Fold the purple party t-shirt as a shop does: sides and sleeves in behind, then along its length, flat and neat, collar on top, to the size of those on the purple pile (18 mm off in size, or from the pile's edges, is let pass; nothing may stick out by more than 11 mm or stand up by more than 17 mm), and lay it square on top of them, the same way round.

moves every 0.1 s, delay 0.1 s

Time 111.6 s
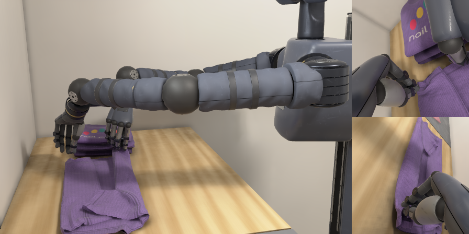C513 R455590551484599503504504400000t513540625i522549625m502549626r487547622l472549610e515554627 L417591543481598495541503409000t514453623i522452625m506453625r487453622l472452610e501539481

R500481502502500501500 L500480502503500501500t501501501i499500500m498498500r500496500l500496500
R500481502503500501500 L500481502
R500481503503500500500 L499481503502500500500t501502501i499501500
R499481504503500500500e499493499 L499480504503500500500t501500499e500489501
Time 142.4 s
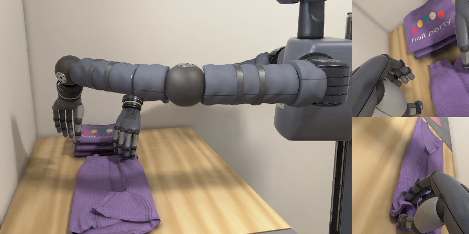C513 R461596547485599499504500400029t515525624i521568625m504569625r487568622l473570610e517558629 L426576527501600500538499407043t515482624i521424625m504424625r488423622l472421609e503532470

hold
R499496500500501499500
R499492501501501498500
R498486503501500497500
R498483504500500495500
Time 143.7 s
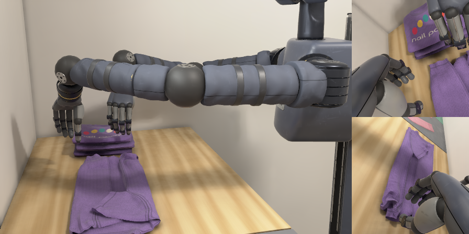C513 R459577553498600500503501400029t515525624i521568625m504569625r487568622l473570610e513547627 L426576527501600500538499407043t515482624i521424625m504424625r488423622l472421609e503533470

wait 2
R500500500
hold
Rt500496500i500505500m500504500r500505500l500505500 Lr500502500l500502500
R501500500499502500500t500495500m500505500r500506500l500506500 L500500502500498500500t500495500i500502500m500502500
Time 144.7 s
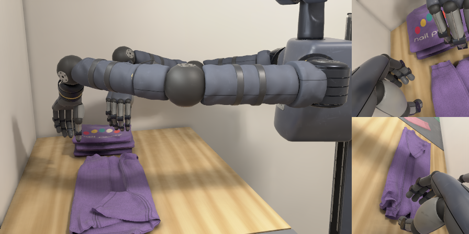C513 R459575554500600500497500400038t515520624i521573625m504573625r487574622l473576610e513546628 L426576529501600499543499410038t515479624i521426625m504425625r488425622l472423609e503532470

R502501500498513501500 L498503512498487499500i500499500e500493504
R502502500498514500500 L499503512498486499500e499492505
R502502500498514500500 L499503513499486500500e500492504
R501503500498513501500 L499505511499487499500
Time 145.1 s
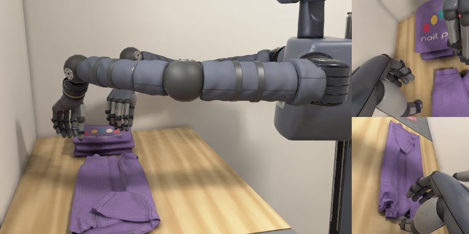C513 R459576554499600497479497402038t515520624i521573625m504574625r487574622l473576610e516548633 L425577534503600497559496420039t515480624i521426625m504426625r488425622l472423609e502530472

R500502499498513501500 L499505510499487499500
R501503499498513500500 L500505510498486499500
R501504500498513500500 L501505510498486499500
R501505500498513501500 L502506509499487499500
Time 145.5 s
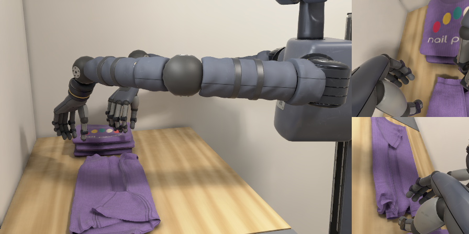C513 R459577553498600495462495408038t515520624i521573625m504574625r487574622l473576610e518549637 L424579538505600497573494431040t515480624i521426625m504426625r488425622l472423609e502527475

R501507499498514502500 L502507509499488499500
R501509499498514501500 L503509508499488499500
R501511499499513501500e503502504 L505510508500487500500
R500513499499513501500e503502504 L506511507500487500500
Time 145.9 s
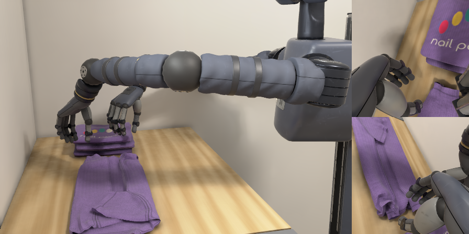C513 R460580553495600492442491419038t515520624i521573625m504574625r487574622l473576610e520551640 L425583542507600496585491449040t515480624i521426625m504426625r488425622l472423609e502526478

R500514499499514501500 L506512507499488499500
R500515499499514501500 L505513506499488498500
R500516499499513501500 L504514504500488499500e499498509
R501517499499508501500 L503515502500492500500
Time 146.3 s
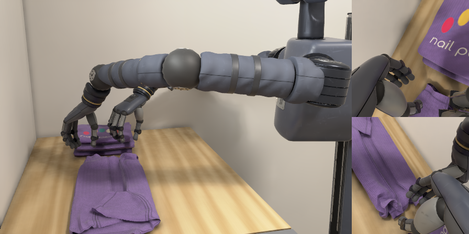C513 R459586553492599492427489433038t515520624i521573625m504574625r487574622l473576610e521553641 L428588545509600497593490466040t515480624i521426625m504426625r488425622l472423609e502525481

R501518500500504501500 L502515502500497500500
R500518500 L502516501
R500516500500500500500 L501515500
R500512500 L501511500
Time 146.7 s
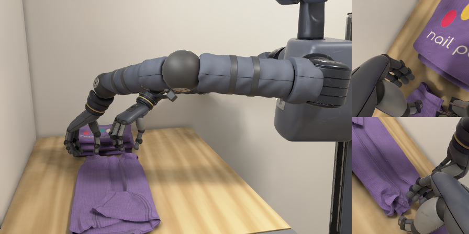C513 R459594552490599492422487439038t515520624i521573625m504574625r487574622l473576610e522558641 L429594546510599498596490473040t515480624i521426625m504426625r488425622l472423609e501527483

R500508500 L501507500500499500500
hold
hold
hold
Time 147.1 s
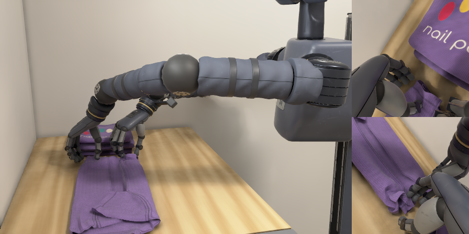C513 R459597552490599492422487439038t515520624i521573625m504574625r487574622l473576610e523560641 L429598546510599498596490473040t515480624i521426625m504426625r488425622l472423609e501529483

L500500500
R500501500 L500501500
R500503500 L500502500
R500504500 L500503500
R500504500 L501504500
R500504499 L501503500
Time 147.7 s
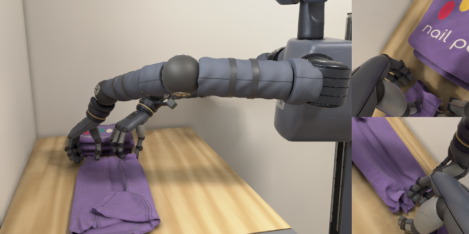C513 R459598552490599492422487439038t515520624i521573625m504574625r487574622l473576610e523560641 L429599546510599498596490473040t515480624i521426625m504426625r488425622l472423609e501529483

R500504499 L500502500
R500504500 L500501500
R500504500 L501502500
R500504500
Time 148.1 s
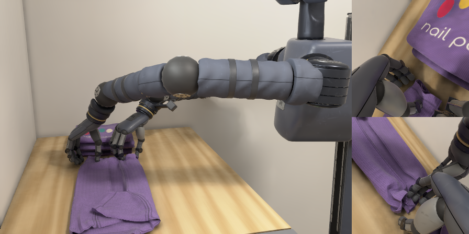C513 R459600552490599492422487439038t515520624i521573625m504574625r487574622l473576610e523561641 L429600546510599498596490473040t515480624i521426625m504426625r488425622l472423609e501530483

R500505500i501501500 L500502500
L499502500
L499503500
Rt500500501 L500504500
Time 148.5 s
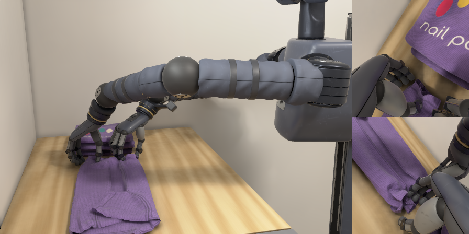C513 R459600552490599492422487439039t515520624i521573625m504574625r487574622l473576610e523561640 L429600546510599498596490473039t515480624i521426625m504426625r488425622l472423609e501530483

Ri500500501 L500505499
R499506500 Li500500501
R499506500
hold
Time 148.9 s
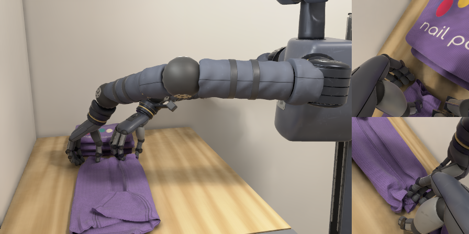C513 R459600552490599492422487439038t515520625i521574626m504574625r487574622l473576610e523561640 L429601546509600498596491473039t515480624i521426625m504426625r488425622l472423609e501530483

hold
Rt500506500i500493500m500495500r500495500l500497500 Lt500496500i500506500m500505500r500505500l500505500
R500505500
Ri500492500m500495500r500495500l500497500 L500504499i500506500m500505500r500505500l500505500
Rt500507500i500492500m500495500r500495500l500496500 Lt500496501i500507500m500505500r500505500l500505500
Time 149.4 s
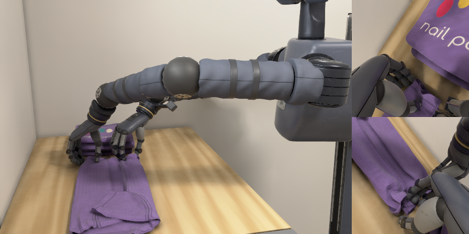C513 R459600552490599492422488439031t515523625i521568626m504569625r487570622l473574610e523561640 L429600546509600498596491473032t515477624i521429626m504430625r488430622l472428609e501530483

R499504501i500492499m500495500r500495500l500496500 Li500507500m500505500r500505500l500505500
Rt500507500i500491499m500495500r500495500l500495500 Lt500496500i500507500m500505500r500505500l500505500
Rt500506499i500492499m500495500r500495500l500495500 Lt500493500i500507500m500505500r500505500l501505500
R500504500t500507499i499493499m500495499r500495500l500494500 Li500508499m500505500r500505500l501505500
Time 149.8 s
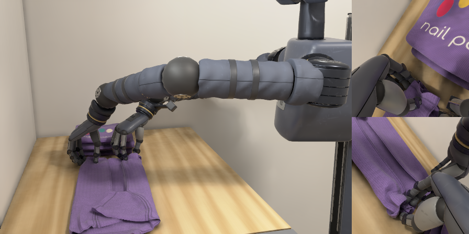C513 R459600552490599492422487439017t515529625i522560626m504563626r487564622l472568610e523561640 L429601546509600498596491473022t516474625i521436626m504436625r488436622l472434609e501530483

Rt500506500m500495500r500494500l500494500 Lt500494500i500508499m500505500r500505500l500505500
R501505501i500498499m500495500r500494500l500494500 L501503500t500493499i500507499m500506499r500505500l500505500
Rt500505500m500495500r500494500l500494500 Lt499492499i500506500m500506500r500505500l500505500
Rt500506500m500495500r500494500l500494500 Lt500492499i500506500m500505500r500505500l500505500
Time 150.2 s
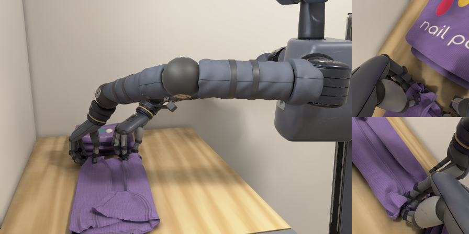C513 R459600552489599492422487439008t515535625i521558626m504557626r487556622l472561610e523561640 L429601546510599498596490473009t515468625i521445626m504443625r488442622l472441609e501530483

Rt500507500m500494500r500494500l500494499 Lt500497499i500507499m500505500r500506500l500505500
Rt500507499m500494499r500494500l500494499 Li500507498m500506500r500506500l500505500
R500505501t500509499m500493499r500495500l500494500 Lt500498499m500506499r500506500l500505500
Rt500509497i499495499m500496498r500499499l501497500 Lt500496499i500503499m500501499l500505500
